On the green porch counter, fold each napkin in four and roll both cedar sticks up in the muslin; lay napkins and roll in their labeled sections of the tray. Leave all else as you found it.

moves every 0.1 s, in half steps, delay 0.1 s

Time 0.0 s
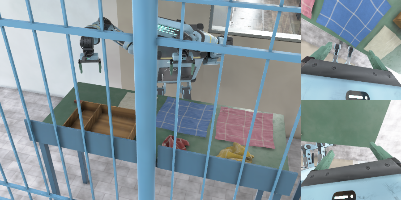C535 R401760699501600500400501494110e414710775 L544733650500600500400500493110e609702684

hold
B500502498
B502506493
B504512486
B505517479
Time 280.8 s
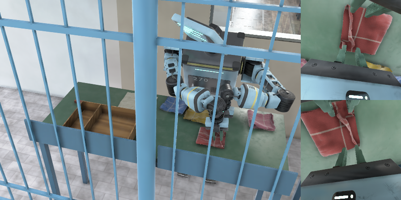C535 R588778560517599500595484474020e533734621 L594778583496599488404499527021e672737590

R486504500499500496492 L478504501498500490492
R488504500499500496500 L482504501496500490500
R488506502499500496497 L484506501496500490500
R488508502499500496500 L484508502497500492500e467490497
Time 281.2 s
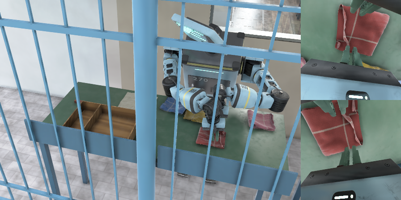C535 R585779560520598500595481474005e528736622 L589779584504599487404507527010e664736589

R490512504499500496495 L484512502497500492490
R492518503497500496500 L488520504498500490500
R494524503497500496500 L490528504498500490500e478498499
R500524500499500496500 L498526500e486496500
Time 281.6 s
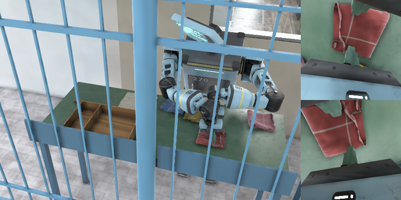C535 R583783561522597499594478474000e524739622 L586783584510598485405514526000e658735588

R508518499499500496500 L508518497497500496500
R521510495 L521512495
R531504491 L531504491
R533502491499500496500 L537502490
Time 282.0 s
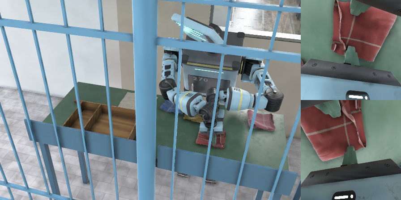C535 R585786560525597498594476474000e524741622 L589786583513598484405517526000e657735588

R531502491499500494500 L535500490
R527500492497500492500 L531498491
R525500494496500490500 L531498491
R523500494496500490500 L531498491
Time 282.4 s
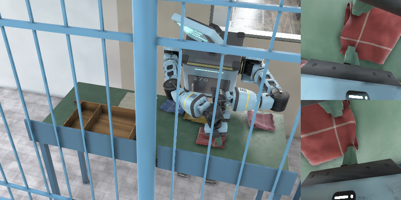C535 R592786558529596497592471475000e530741622 L596786581513598484405517526000e665735589

R523498492496500490500 L531498491
R519492493496500490500 L529496491
R515488496499500492500 L525492494
R510484498499500494500 L520484497
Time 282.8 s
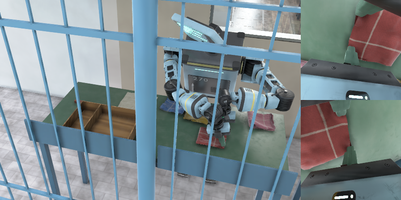C535 R596785557536593495590464475000e532743622 L602785580513598484405517526000e672735590

R506480499 L514480500
R500480498 L506478501500500502500e512484502
R496480499500500502500 L500480502503500504500
R490482500501500504500 L498480502503500506500
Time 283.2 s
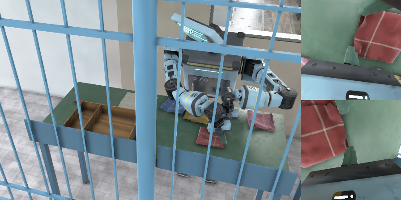C535 R597781557537593495589463476000e532741622 L605781580512598484405516526000e675733591

R488482502501500504500 L498480502501500506500
R484482502501500504500 L501480504501500506500
R484482501501500504500 L501482504
R490488500 L500488500500500502500
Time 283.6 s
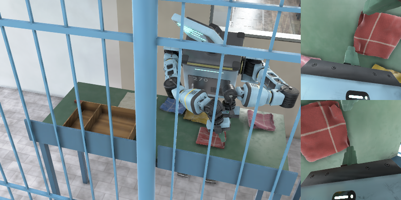C535 R594777557535594495591465475000e531739622 L605777580507599485404511527000e677732591

hold
L500500500
hold
R494500501500500502510 L500498500502500502510
R472494504503500506508e482486501 L500494502502500502507
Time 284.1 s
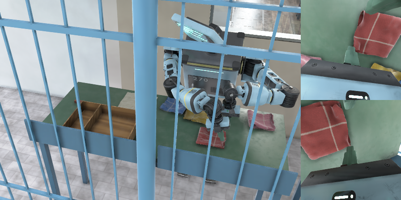C535 R594776557534594496591466475000e531738622 L605776581507599485404511527000e677731591

R446486506504500512514 L503490504503500504507
R431484509502500516500 L503488506505500503500
R425488510502500516508 L505488505505500503504
R419488511502502516500 L503488506505500503500
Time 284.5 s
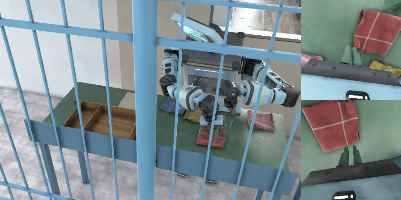C535 R582774559525597497594475475020e525735622 L605774581504599488404507527011e679731592

R413492514504502515504 L503488508505500503507
R409498514504502514500 L504488510505500503500
R403500515502502510505e430496517 L504488512505500503506
R399500516501502508500 L504490514504500501500
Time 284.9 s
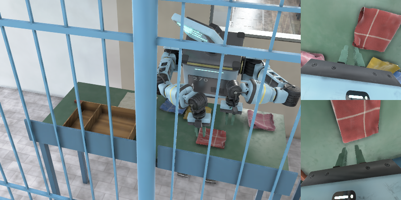C535 R563772561515599499595485473030e513734624 L606771583502600491404504527024e681730593

R393500517502504510505 L505490517504500501507
R394502519502504510500 L505490517504500501500
R396502518501504508504 L504492515504500501507
R398502518501502508500 L504494515504500501500
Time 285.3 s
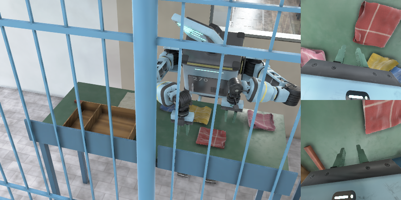C535 R540772565508600499595492471039e497734629 L607769587501600495404502527037e682730593

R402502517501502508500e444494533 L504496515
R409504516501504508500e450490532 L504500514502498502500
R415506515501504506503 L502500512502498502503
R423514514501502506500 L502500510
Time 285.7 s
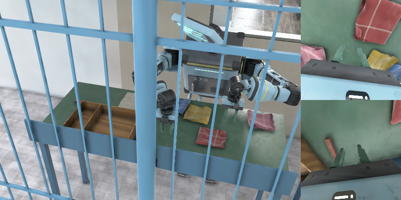C535 R519773568503600499595497468042e485733636 L608768590499600497404500527041e683729594

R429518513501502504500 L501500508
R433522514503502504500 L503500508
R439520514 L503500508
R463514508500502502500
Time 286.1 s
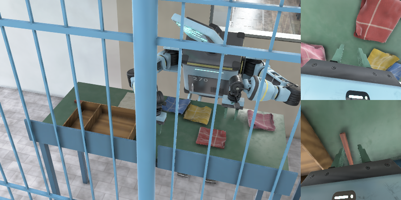C535 R504777571500600500594500467042e478735642 L608768592499600497404500526041e684730594

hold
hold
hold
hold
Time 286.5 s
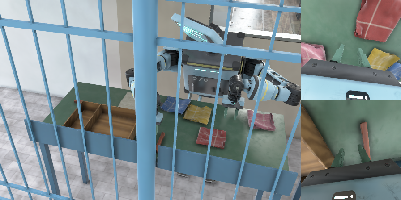C535 R501778571500600500594500466042e476736644 L608768592499600497404500526041e684730594

hold
hold
R521500495
R543502489500500500503
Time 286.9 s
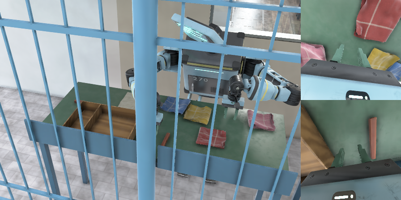C535 R501778571500600500594500466042e476736643 L608768592499600497404500526041e684730594

R556504485
R560506484500500500503
R557506487
R549504488e527496480
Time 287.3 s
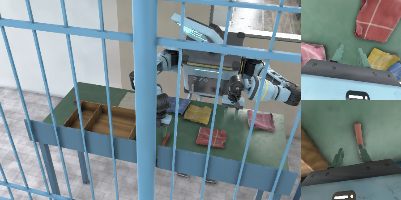C535 R514779568500600500594500466046e481736639 L608768592499600497404500526041e684730594

R529502493
hold
hold
hold
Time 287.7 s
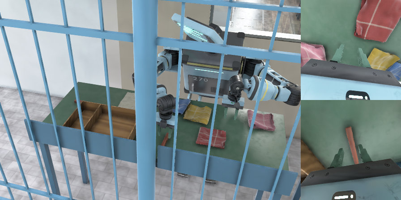C535 R519780567500600500594500466046e485736636 L608768592499600497404500527041e684730594

hold
R504510497
R505522495500500500496
R505532495
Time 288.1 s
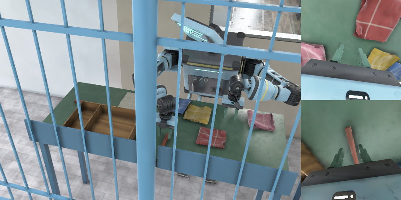C535 R519781567500600500594500466046e485736636 L608768592499600497404500526041e684730594

R503536495500500500496
R502534498
R500528500
R500514500
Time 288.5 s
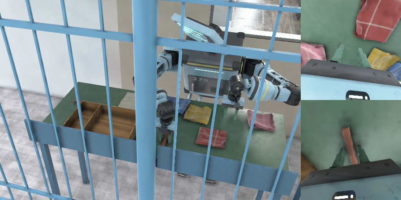C535 R520788566500600500594500466038e486740636 L608768592499600497404500526041e684730594

hold
hold
R500500500
R500500500500500500462
hold
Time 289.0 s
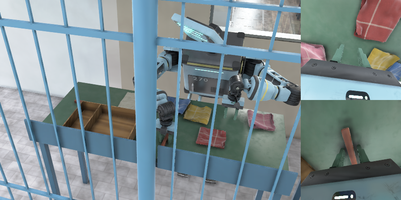C535 R520789566500600500594500466038e486741636 L608768592499600497404500526041e684730594

hold
hold
hold
hold
R500480500 L504502499
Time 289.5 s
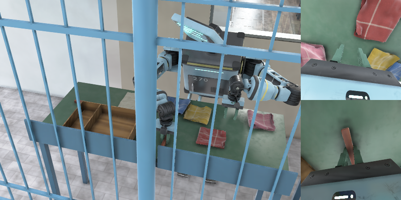C535 R520789566500600500594500466017e486741636 L608768592499600497404500526041e684730594

R500460502 L506502501
R501450504500502500500 L509502503
R501456506500504500500 L510502502
R499460508500514500500 L510500500
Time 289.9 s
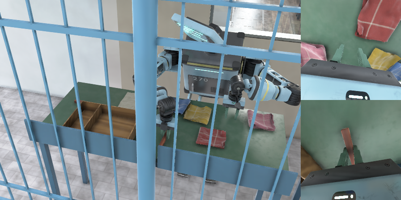C535 R520781567500600500594500465017e486738636 L610769592499600497404500527041e685730594

R498462510500524500500 L508500501
R495464517500528500500e487480508 L509498503
R493466521500530500500e482480513 L510498502
R490470526500534500500 L510498502
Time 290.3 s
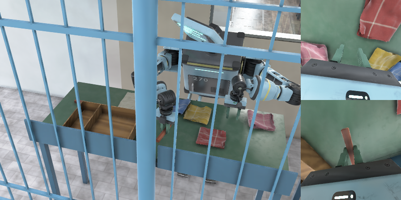C535 R519773570500600499586500450017e484734637 L612769593499600497404500527041e687730595

R488476528502534500500 L510498502
R486482526500536500500e476486518 L510498500
R488488526500538500500e475480522 L510500500e515492506
R486492526500538500500e475484522 L510500502e511494506
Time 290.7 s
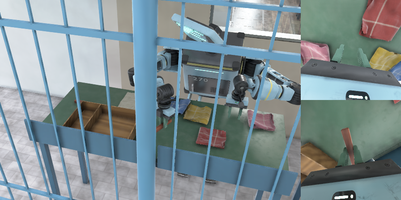C535 R516769575499600500570500429017e479731640 L614769593499600497404500527041e690730596

R484494527500538500500e477492522 L510498502e509498505
R484498527500538498500 L510502502e509500505
R484496527500540498500 L508500501
R482496527500540500500 L508500501
